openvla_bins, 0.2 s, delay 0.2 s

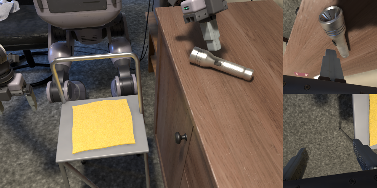R -397 43 841, 0 70 71, 99 -10 9, 94. L 178 -120 646, 32 90 31, 84 -42 34, 0. Camera 1277, 0 -70 -71

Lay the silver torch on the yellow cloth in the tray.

128 128 128 128 128 128 255 136 129 129 131 102 120 109
